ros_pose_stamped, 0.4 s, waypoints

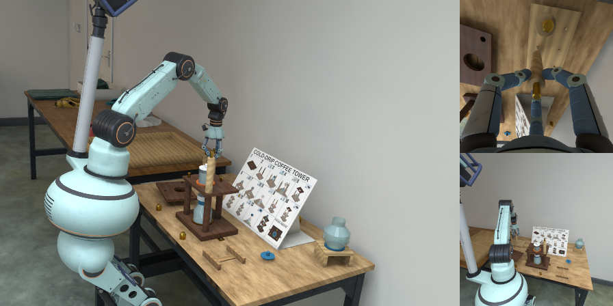R 528 224 166, 1 0 -100, 93 -37 0, 21, tips 0 -18 145, 16 9 145, -16 9 145. Base. Camera -546 -1575 839, 52 80 -30, 85 -52 9
pose: {position: {x: 0.5279, y: 0.2243, z: 0.1664}, orientation: {x: 0.828, y: 0.561, z: 0.003, w: 0.001}}
gripper: {position: 0.0206}
thumb: {thumb_x: 0.0000, thumb_y: -0.0177, thumb_z: 0.1454}
index: {index_x: 0.0162, index_y: 0.0094, index_z: 0.1452}
middle: {middle_x: -0.0160, middle_y: 0.0091, middle_z: 0.1453}
base: {forward: 0.0000, left: 0.0000, turn_left: 0.000}

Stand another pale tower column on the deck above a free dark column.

pose: {position: {x: 0.5144, y: 0.0993, z: 0.2270}, orientation: {x: 0.828, y: 0.560, z: 0.002, w: 0.001}}
gripper: {position: 0.0060}
thumb: {thumb_x: 0.0000, thumb_y: 0.0015, thumb_z: 0.1352}
index: {index_x: -0.0071, index_y: -0.0041, index_z: 0.1297}
middle: {middle_x: 0.0078, middle_y: -0.0041, middle_z: 0.1303}
base: {forward: -0.0001, left: -0.0002, turn_left: 0.000}
